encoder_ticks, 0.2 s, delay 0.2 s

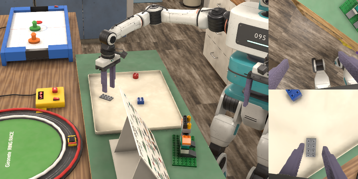R joints 69 78 -75 73 88 -83 -96, 426 -585 74, 0 1 -100, 100 2 0, 46. L joints 107 39 -89 108 -74 97 -111, 414 151 253, 0 0 -100, 0 -100 0, 128. Torso joints 330. Base. Camera 1664 483 1042, -69 -51 -51, -60 80 2
2830,2933,1197,2881,3047,1101,951,46,3263,2497,1038,3273,1207,3154,791,128,330,0,0,2048

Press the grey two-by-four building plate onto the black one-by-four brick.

2798,2924,1189,2835,3049,1143,845,46,3263,2496,1038,3273,1207,3155,791,128,330,0,0,2048
